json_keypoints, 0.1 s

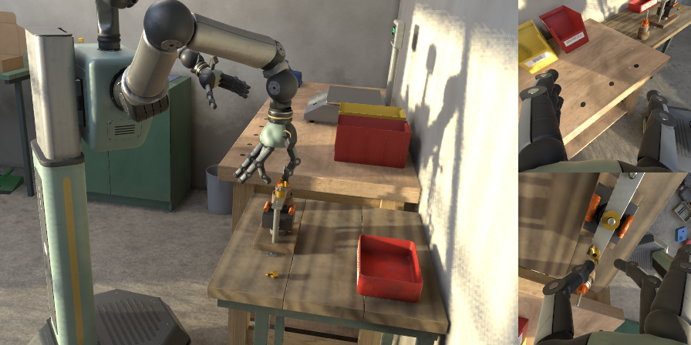R 323 -509 144, 0 -2 -100, -98 18 -1, 29, tips 0 -25 146, 23 102 130, 0 22 147, -23 99 132. L 493 78 206, 29 -83 -48, -95 -19 -25, 126, tips 0 76 145, 23 -74 147, 0 -74 147, -23 -74 147. Camera -352 -1507 621, 49 79 -36, 86 -51 5
{"right": {"points": [322.3, -507.1, 264.2, 346.7, -513.4, 144.4, 298.7, -504.7, 144.1], "thumb": [0.0, -24.7, 145.5], "index": [23.0, 101.5, 130.2], "middle": [0.0, 21.8, 146.6], "ring": [-23.0, 99.2, 132.2]}, "left": {"points": [457.9, 177.4, 263.4, 423.3, 64.3, 187.6, 562.1, 92.0, 223.7], "thumb": [0.0, 75.8, 144.9], "index": [23.0, -74.1, 146.5], "middle": [0.0, -74.1, 146.5], "ring": [-23.0, -74.1, 146.5]}}

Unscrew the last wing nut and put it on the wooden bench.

{"right": {"points": [330.1, -516.4, 261.4, 353.8, -522.2, 141.5, 307.0, -513.7, 141.3], "thumb": [0.0, -23.3, 145.3], "index": [23.0, 103.1, 129.5], "middle": [0.0, 22.2, 146.7], "ring": [-23.0, 102.8, 128.7]}, "left": {"points": [459.0, 177.0, 262.8, 424.4, 63.8, 187.1, 563.3, 91.6, 222.9]}}
